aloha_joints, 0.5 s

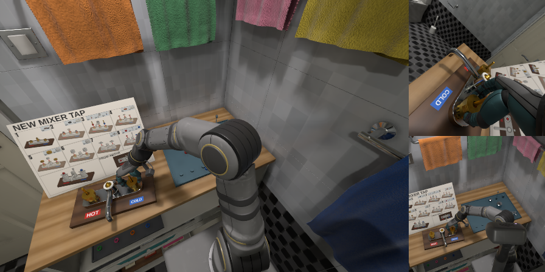R joints 12 17 34 111 34 38 -81, 425 222 72, 0 -1 -100, 25 97 -1, 32, tips 12 17 104, 20 61 105, 5 62 105. Torso joints 467. Base. Camera 13 122 624, 65 -32 -69, -45 -90 0
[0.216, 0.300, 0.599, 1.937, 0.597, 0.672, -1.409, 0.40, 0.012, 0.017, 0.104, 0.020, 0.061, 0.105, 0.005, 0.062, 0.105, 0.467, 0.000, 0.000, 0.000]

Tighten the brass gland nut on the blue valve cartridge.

[-0.241, 0.090, 0.276, 2.156, -0.052, 0.256, 0.037, 0.22, 0.015, 0.041, 0.097, 0.018, 0.049, 0.102, 0.004, 0.049, 0.101, 0.467, 0.000, 0.000, 0.000]
